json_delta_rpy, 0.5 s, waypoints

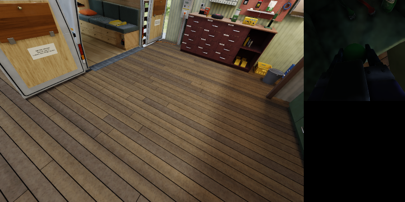R 358 651 660, 27 65 -71, 92 -39 -1, 66. Base. Camera -1185 -2352 1336, 31 -67 -68, -86 -50 10

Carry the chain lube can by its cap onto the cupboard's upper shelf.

{"arm": {"position": {"x": 5.0, "y": 14.6, "z": -7.6}, "rotation": {"roll": -0.1, "pitch": 0.1, "yaw": 0.3}, "grip": 0.65}}
